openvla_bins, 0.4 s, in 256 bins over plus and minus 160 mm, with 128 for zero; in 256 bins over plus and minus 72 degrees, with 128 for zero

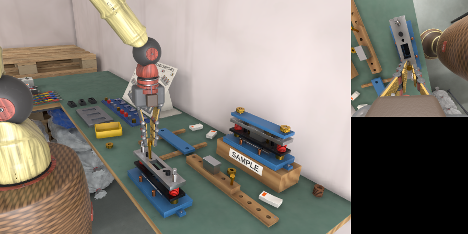R -85 71 862, -1 92 38, -93 13 -34, 14. Base. Camera 570, 2 -92 -38

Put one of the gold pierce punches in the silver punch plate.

128 133 130 128 128 128 0 128 128 128
